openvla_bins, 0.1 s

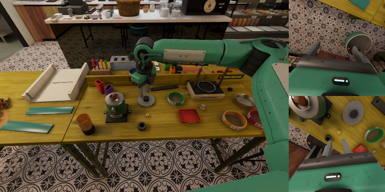R -2 -16 591, -1 72 69, 65 -52 56, 34. L -617 120 312, 0 72 69, 99 -12 12, 110. Base. Head -10 44. Camera 579, 0 -72 -70

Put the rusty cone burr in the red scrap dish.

114 123 126 128 129 129 79 128 128 128 128 128 128 255 128 128 128 128 128
